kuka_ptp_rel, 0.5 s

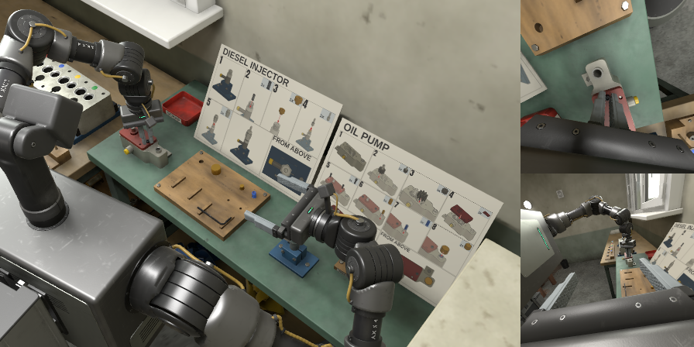R joints 15 48 19 131 -66 38 -108, 382 -235 295, 11 99 -7, 99 -11 2, 110. L joints 107 26 -130 90 -58 15 -162, 575 263 72, 0 0 -100, -70 72 0, 9. Torso joints 747. Camera -276 -589 1191, 59 33 -74, 48 -88 -1

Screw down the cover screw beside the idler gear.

R: PTP_REL {A1 0.16, A2 -0.01, A3 -0.23, A4 -0.19, A5 -0.05, A6 -0.06, A7 -0.11}
L: PTP_REL {A1 -0.04, A2 -0.02, A3 -0.10, A4 -0.12, A5 0.00, A6 0.03, A7 -0.22}
L: GRIP(24.0)
